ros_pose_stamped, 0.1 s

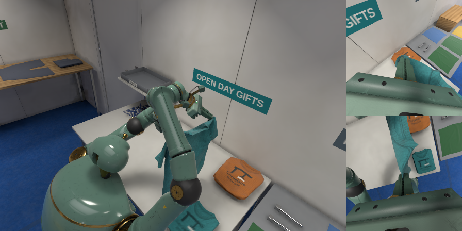R 408 -103 475, 31 1 -95, 0 -100 -1, 3. L 649 -95 474, 64 -50 -58, -72 -65 -23, 2. Base. Camera -4 -559 997, 56 61 -56, 76 -64 5
right_pose: {position: {x: 0.4085, y: -0.1030, z: 0.4748}, orientation: {x: -0.988, y: 0.002, z: -0.155, w: 0.006}}
right_gripper: {position: 0.0026}
left_pose: {position: {x: 0.6488, y: -0.0949, z: 0.4738}, orientation: {x: 0.791, y: -0.408, z: 0.449, w: 0.084}}
left_gripper: {position: 0.0021}
base: {forward: 0.0000, left: 0.0000, turn_left: 0.000}

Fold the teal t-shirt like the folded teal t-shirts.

right_pose: {position: {x: 0.4082, y: -0.1020, z: 0.4628}, orientation: {x: -0.988, y: 0.003, z: -0.155, w: 0.006}}
right_gripper: {position: 0.0000}
left_pose: {position: {x: 0.6489, y: -0.0935, z: 0.4612}, orientation: {x: 0.791, y: -0.408, z: 0.449, w: 0.084}}
left_gripper: {position: 0.0036}
base: {forward: 0.0000, left: -0.0001, turn_left: 0.000}
